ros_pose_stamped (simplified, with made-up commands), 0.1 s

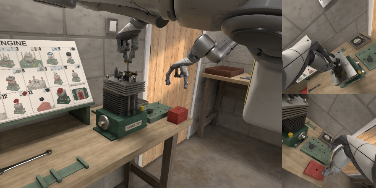R 531 -297 202, 0 1 -100, 100 -1 0, 83, tips 10 1 134, 26 101 136, 7 100 135, -11 44 71. L 612 -26 331, 0 0 -100, -100 1 0, 0, tips 17 -40 134, 17 -64 136, 7 -48 68, -11 -47 60. Base. Camera 42 512 422, 64 -71 -29, -73 -68 6
right_pose: {position: {x: 0.5309, y: -0.2973, z: 0.2025}, orientation: {x: -0.709, y: -0.705, z: -0.002, w: 0.002}}
right_gripper: {position: 0.0832}
right_thumb: {thumb_x: 0.0105, thumb_y: 0.0010, thumb_z: 0.1340}
right_index: {index_x: 0.0260, index_y: 0.1006, index_z: 0.1357}
right_middle: {middle_x: 0.0069, middle_y: 0.1002, middle_z: 0.1354}
right_ring: {ring_x: -0.0107, ring_y: 0.0435, ring_z: 0.0711}
left_pose: {position: {x: 0.6120, y: -0.0258, z: 0.3315}, orientation: {x: 0.703, y: -0.711, z: 0.000, w: 0.000}}
left_gripper: {position: 0.0000}
left_thumb: {thumb_x: 0.0168, thumb_y: -0.0400, thumb_z: 0.1342}
left_index: {index_x: 0.0167, index_y: -0.0639, index_z: 0.1365}
left_middle: {middle_x: 0.0072, middle_y: -0.0485, middle_z: 0.0683}
left_ring: {ring_x: -0.0107, ring_y: -0.0469, ring_z: 0.0605}
base: {forward: 0.0000, left: 0.0000, turn_left: 0.000}

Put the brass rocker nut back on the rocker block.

right_pose: {position: {x: 0.5311, y: -0.2973, z: 0.2024}, orientation: {x: -0.709, y: -0.705, z: -0.001, w: 0.002}}
right_gripper: {position: 0.0828}
right_thumb: {thumb_x: 0.0109, thumb_y: 0.0019, thumb_z: 0.1340}
right_index: {index_x: 0.0259, index_y: 0.1001, index_z: 0.1357}
right_ring: {ring_x: -0.0107, ring_y: 0.0438, ring_z: 0.0706}
left_pose: {position: {x: 0.6123, y: -0.0260, z: 0.3295}, orientation: {x: 0.704, y: -0.711, z: 0.000, w: 0.001}}
left_thumb: {thumb_x: 0.0178, thumb_y: -0.0519, thumb_z: 0.1304}
left_index: {index_x: 0.0187, index_y: -0.0504, index_z: 0.1321}
left_middle: {middle_x: 0.0071, middle_y: -0.0485, middle_z: 0.0681}
left_ring: {ring_x: -0.0107, ring_y: -0.0470, ring_z: 0.0605}
base: {forward: -0.0001, left: -0.0001, turn_left: 0.000}
